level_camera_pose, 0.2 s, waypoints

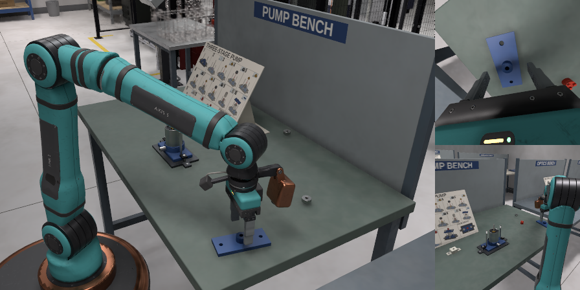R 58 644 788, 0 100 0, -30 0 95, 82. Camera 694, 0 47 88, 100 0 0
R514661447500600500470500595082

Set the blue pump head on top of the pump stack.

R515667447500600500471500596082
